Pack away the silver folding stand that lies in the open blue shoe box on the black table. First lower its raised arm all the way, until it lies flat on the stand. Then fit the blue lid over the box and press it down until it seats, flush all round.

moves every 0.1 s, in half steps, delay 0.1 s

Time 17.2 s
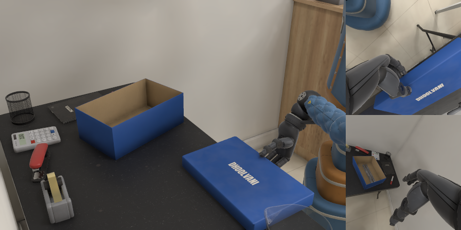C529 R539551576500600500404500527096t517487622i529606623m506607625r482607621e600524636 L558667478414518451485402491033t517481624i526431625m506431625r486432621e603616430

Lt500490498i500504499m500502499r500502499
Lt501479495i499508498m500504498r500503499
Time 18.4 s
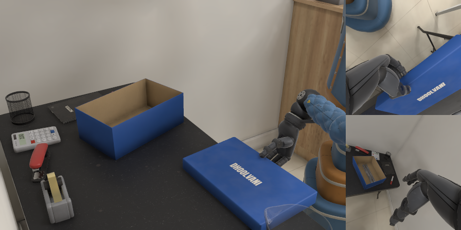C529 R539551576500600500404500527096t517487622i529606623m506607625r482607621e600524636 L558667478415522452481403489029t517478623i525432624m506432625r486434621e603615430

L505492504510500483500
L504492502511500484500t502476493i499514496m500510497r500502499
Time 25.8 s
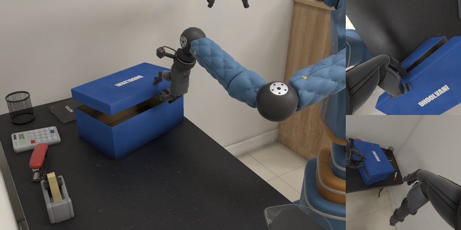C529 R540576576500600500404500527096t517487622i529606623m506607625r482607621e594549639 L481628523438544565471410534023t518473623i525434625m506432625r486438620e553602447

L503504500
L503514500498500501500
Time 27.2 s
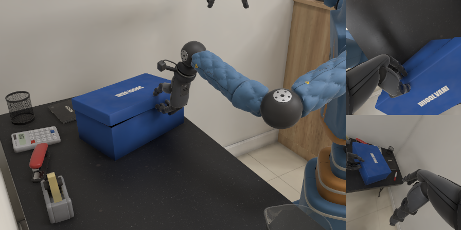C529 R539576576500600500404500527096t517487622i529606623m506607625r482607621e594549639 L481637520437543565473410534024t517474623i525434624m506432625r486438620e556605444

L503508498507500502500
L502510499
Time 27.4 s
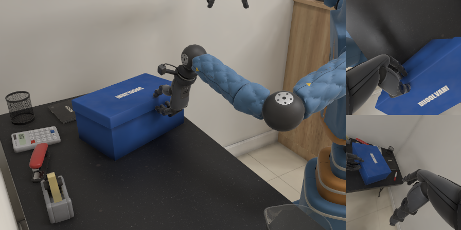C529 R539576576501600500404500527096t517487622i529606623m506607625r482607621e594549639 L481638519437541566473409531024t517474623i525434624m506432625r486438620e556606443

L502510499504500502500
L503514500
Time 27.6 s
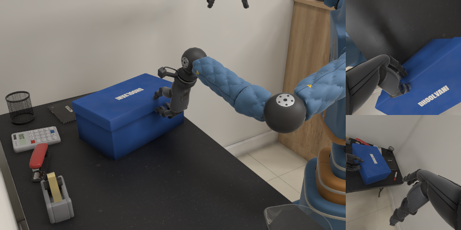C529 R539576576500600500404500527096t517487622i529606623m506607625r482607621e594549639 L481640519437540566474408530024t517474623i525434624m506432625r486438620e557607442

L503518500e500502500
L503520500e498500501
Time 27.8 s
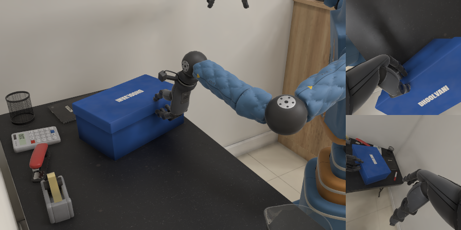C529 R539576576500600500404500527096t517487622i529606623m506607625r482607621e594549639 L481642519437539567474408529024t517474623i525434624m506432625r486438620e558608442

L503514500e500502503
L503506500
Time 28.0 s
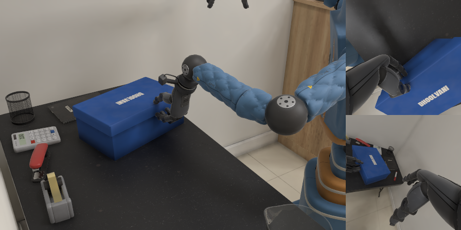C529 R539576576501600500404500527096t517487622i529606623m506607625r482607621e594549639 L481644519437539567474408529024t517474623i525434624m506432625r486438620e558607441

hold
hold
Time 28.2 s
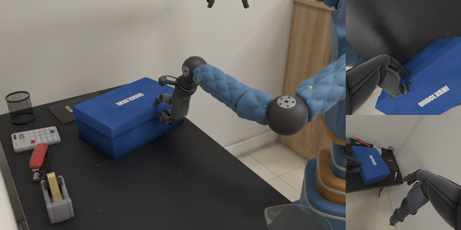C529 R540576576500600500404500527096t517487622i529606623m506607625r482607621e594549639 L481645519437539567474408529024t517474623i525434624m506432625r486438620e558608441

hold
hold
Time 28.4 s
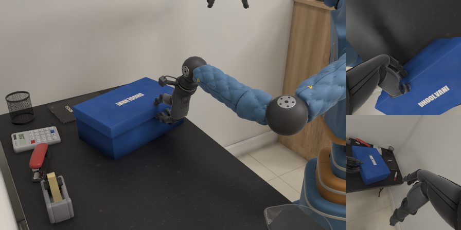C529 R539576576500600500404500527096t517487622i529606623m506607625r482607621e594549639 L481645519437539567474408529024t517474623i525434624m506432625r486438620e558608441

Lt502481494i499512496m500511495
Lt501492498i500505498m500505498
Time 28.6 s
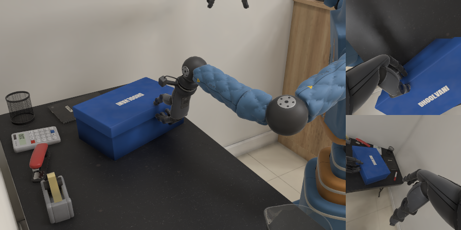C529 R539576576501600500404500527096t517487622i529606623m506607625r482607621e594549639 L481645519437539567474408529024t517474623i525434624m506432625r486438620e558608441

L503498500t500501500i500499500m500499500
Lt500501500r500499500
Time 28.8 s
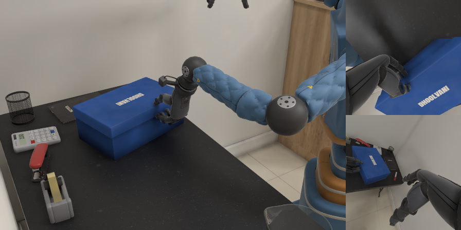C529 R539576576501600500404500527096t517487622i529606623m506607625r482607621e594549639 L481645519437539567474408529025t517475623i525434624m506432625r486438620e558608441

Lt500501500i500498500m500497500r500497500
Lt500502500i500497500m500497500r500496500
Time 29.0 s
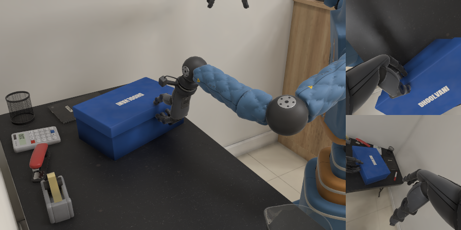C529 R539576576500600500404500527096t517487622i529606623m506607625r482607621e594549639 L481645519437539567474408529027t517476623i525434624m506432625r486437620e558608441

Lt500504500i501495500m500495500r499494500
Lt500508500i501491500m500492499r499489501
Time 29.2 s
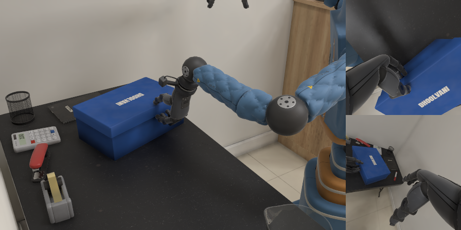C529 R539576576501600500404500527096t517487622i529606623m506607625r482607621e594549639 L481645519437539567474408529030t517478623i525432624m506429625r486435620e558608441

Lt500508500m500494499r499490501
Lt500504500
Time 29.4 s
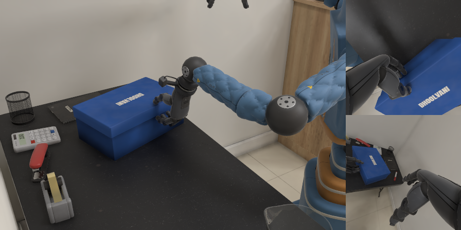C529 R539576576501600500404500527096t517487622i529606623m506607625r482607621e594549639 L481645519437539567474408529039t517482623i526427624m506425625r485428620e558608441

Lr500497501
Lt500499500
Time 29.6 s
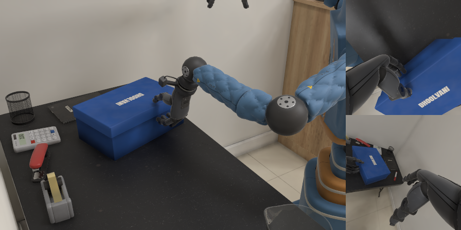C529 R539576576501600500404500527096t517487622i529606623m506607625r482607621e594549639 L481645519437539567474408529045t517485623i526424624m506423624r485424621e558608441

Lr500499500
L504496499
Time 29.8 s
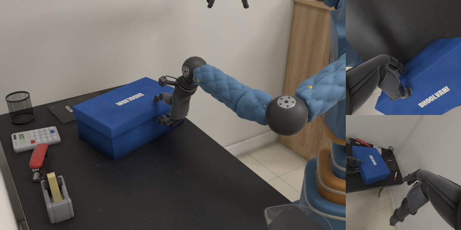C529 R539576576500600500404500527096t517487622i529606623m506607625r482607621e594549639 L481645519437539567474408529044t517484623i526424624m506423624r485423621e558608441

L509496496
L514488489499498498500
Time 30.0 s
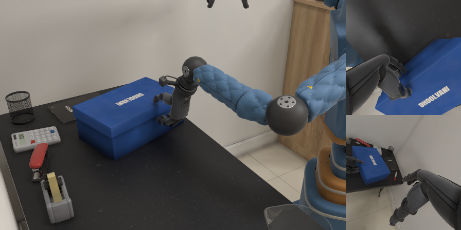C529 R539576576500600500404500527096t517487622i529606623m506607625r482607621e594549639 L481645519437539567474408529044t517484623i526424624m506423624r485423621e558608441

L517476482498494497500
L509448486494486492500
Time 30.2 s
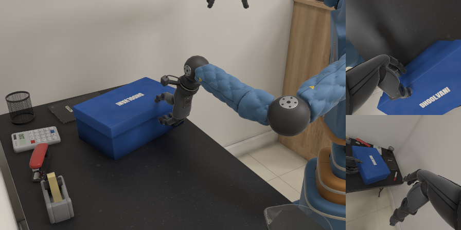C529 R539576576501600500404500527096t517487622i529606623m506607625r482607621e594549639 L483643517436540566473408529044t517484623i526424624m506423624r485423621e559607440

L495420496492478489500
L476422511492474489500
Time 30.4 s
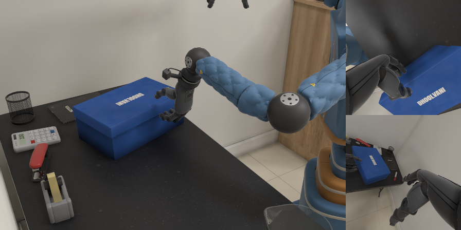C529 R540576576500600500404500527096t517487622i529606623m506607625r482607621e594549639 L483637515433544560468410530044t517484623i526424624m506423624r485423621e558605439

L460440523493472490500
L442468536495472494500
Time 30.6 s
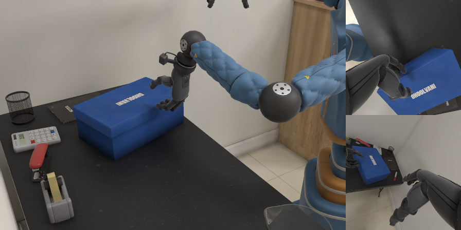C529 R540576576500600500404500527096t517487622i529606623m506607625r482607621e594549639 L479629517430548552461412528044t517484623i526424624m506423624r485423621e554601444

L427488546499472498500
L422500549498472501500
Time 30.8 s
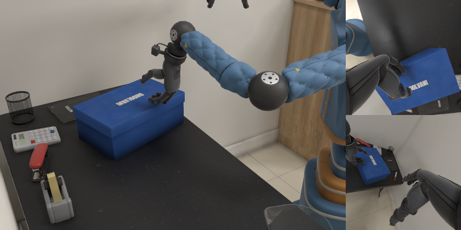C529 R539576576500600500404500527096t517487622i529606623m506607625r482607621e594549639 L471627521426551544456414525044t517484623i526424624m506423624r485423621e549598454

L425502550498472501500
L442508539500478503500
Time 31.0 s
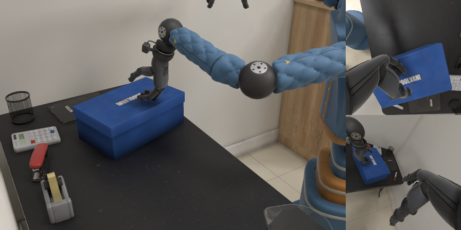C529 R539576576501600500404500527096t517487622i529606623m506607625r482607621e594549639 L462628526421551535454414521044t517484623i526424624m506423624r485423621e546596466

L464518525500486503500
L481522512501492502500
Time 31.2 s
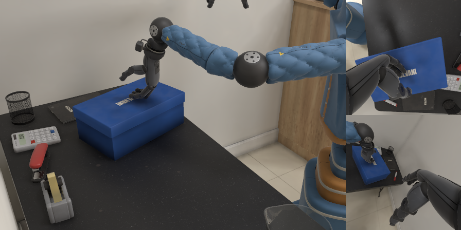C529 R539576576500600500404500527096t517487622i529606623m506607625r482607621e594549639 L455630530419551528452414517044t517484623i526424624m506423624r485423621e544594480

L495520504
L502518499
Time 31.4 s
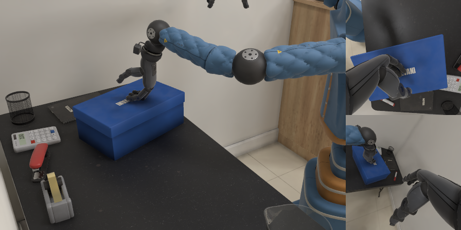C529 R540576576500600500404500527096t517487622i529606623m506607625r482607621e594549639 L454631531418551527452414516043t517484623i526424624m506425624r485423621e544594481

L500520500m500496501
L498520501m500494502
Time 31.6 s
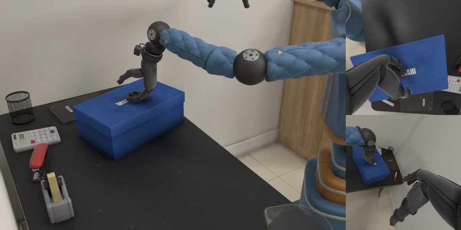C529 R540576576500600500404500527096t517487622i529606623m506607625r482607621e594549639 L455632531418551528452414516041t517484623i526424624m506429623r485423621e544594482

L497520500m500491502
Lm500489503
